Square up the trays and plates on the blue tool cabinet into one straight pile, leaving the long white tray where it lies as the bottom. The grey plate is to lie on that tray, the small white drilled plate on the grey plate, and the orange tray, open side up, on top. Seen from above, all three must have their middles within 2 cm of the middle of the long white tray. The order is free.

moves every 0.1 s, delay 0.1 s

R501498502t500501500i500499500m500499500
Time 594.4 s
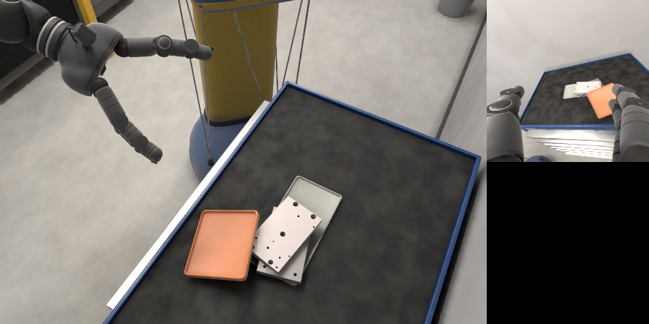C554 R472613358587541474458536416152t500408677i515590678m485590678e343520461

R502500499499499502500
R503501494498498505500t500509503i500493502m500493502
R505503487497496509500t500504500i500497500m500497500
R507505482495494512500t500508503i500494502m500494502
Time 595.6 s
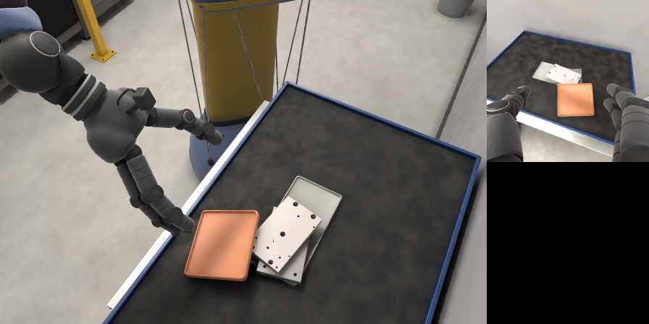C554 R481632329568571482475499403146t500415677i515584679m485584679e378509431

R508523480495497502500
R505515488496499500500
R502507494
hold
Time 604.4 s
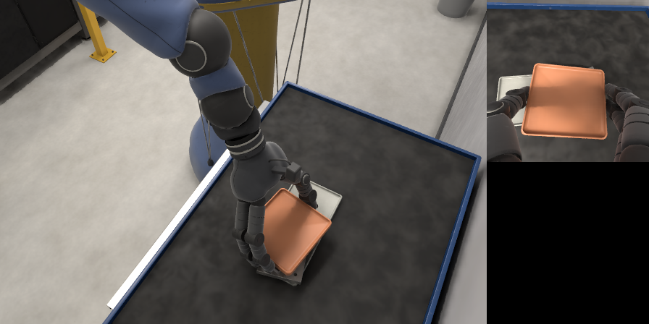C554 R518664328537585463437494423126t500425677i515573678m485574678e398538400

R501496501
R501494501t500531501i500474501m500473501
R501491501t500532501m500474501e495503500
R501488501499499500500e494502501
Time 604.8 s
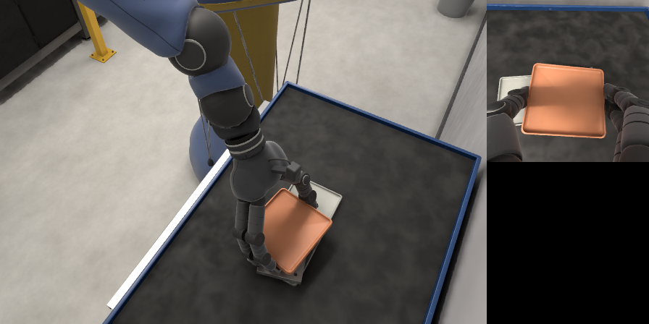C554 R518663328537585463437495423125t500425678i515572678m485572678e397537400

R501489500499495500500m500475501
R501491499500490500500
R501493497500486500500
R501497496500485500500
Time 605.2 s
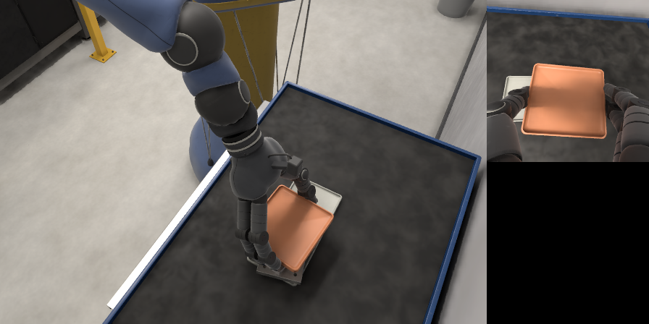C554 R518659327542585468447494415123t500425678i515572678m485570678e395537402

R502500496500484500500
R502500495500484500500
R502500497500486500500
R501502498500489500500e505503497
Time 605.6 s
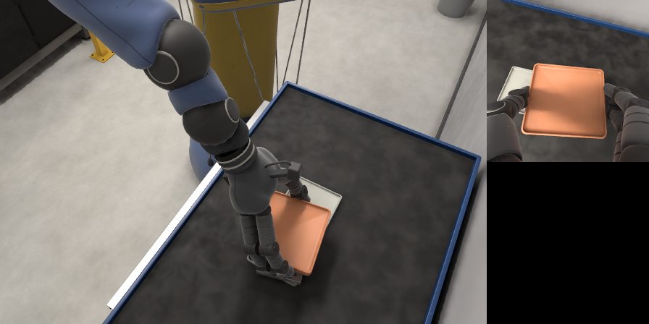C554 R519660325548585479468494405123t500425678i515572678m485570678e396538401

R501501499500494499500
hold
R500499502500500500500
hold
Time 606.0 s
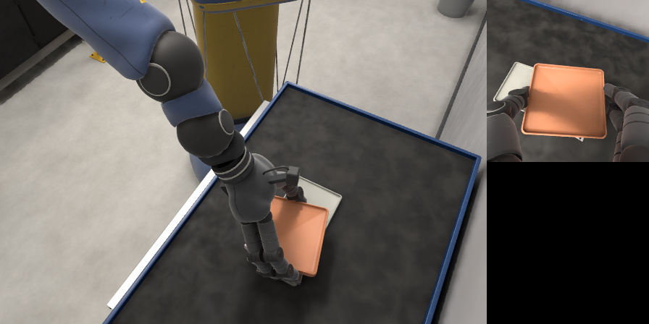C554 R519661325550585482473495404123t500425678i515572678m485570678e396538401

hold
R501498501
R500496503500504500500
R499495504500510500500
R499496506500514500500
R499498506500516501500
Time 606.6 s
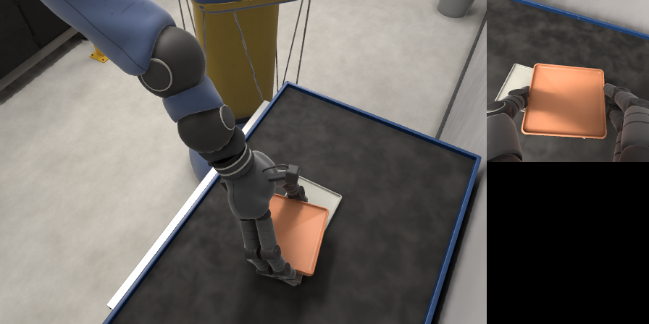C554 R519660325548585477464495407123t500425678i515572678m485570678e395537402

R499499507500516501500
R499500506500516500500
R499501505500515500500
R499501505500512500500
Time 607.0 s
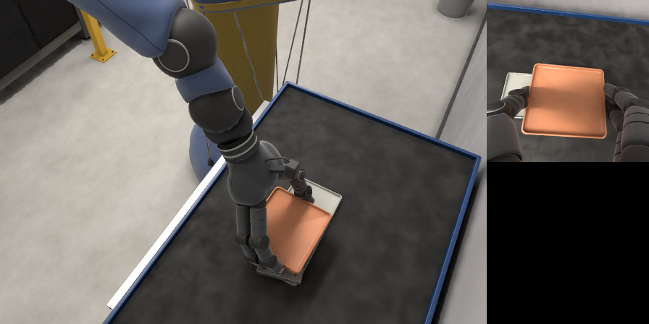C554 R517661327541585467443495418123t500425678i515572678m485570678e397535402

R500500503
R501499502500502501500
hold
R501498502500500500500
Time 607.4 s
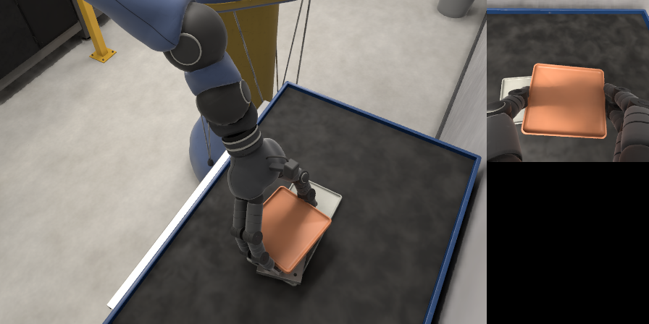C554 R517661328537585463436495423123t500426678i515572678m485570678e399534402

R500499502t500523502i500480502m500484502
Rt500508501i500493501m500495501e496507498
R501500501t500499500i500501500m500501500
R501500501t500498500i500502500m500502500
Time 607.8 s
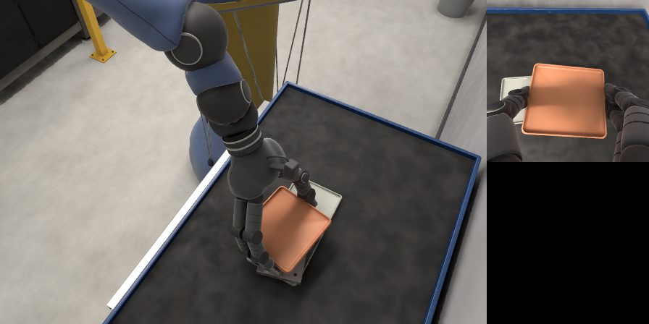C554 R517661328538585463436495423125t500425677i515573678m485571679e398535401

R501501501t500497500i500503500m500503500
R501501502t500497500i500504500m500503500
R500502502500501500500t500494500i500506500m500508500
R500504502500502500500t500496500m500507500
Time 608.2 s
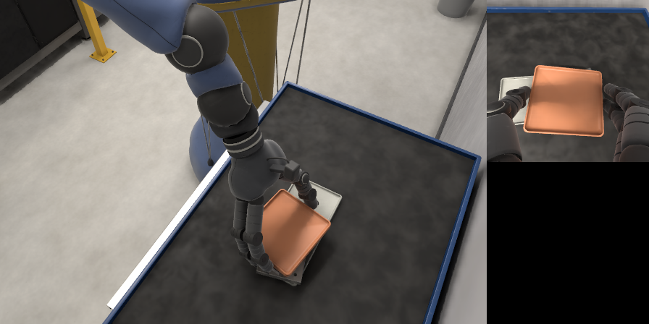C554 R517662328538585463436495423134t500420677i515577678m485575678e398535401

R501505502499502500500
R502504502499502501500
R501502502499503501500
hold
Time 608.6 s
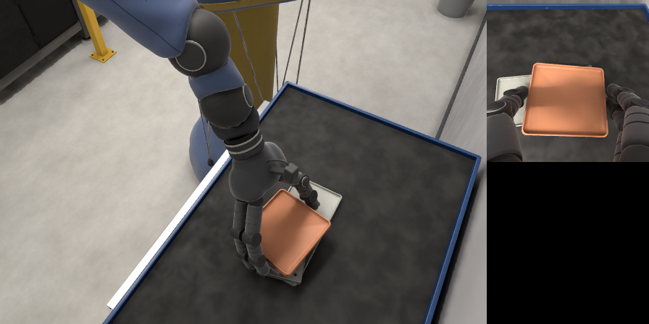C554 R517665328536585461434494425142t500417677i515581678m485581678e400536400

R501498502
hold
hold
Rt500504500i500496500m500497500
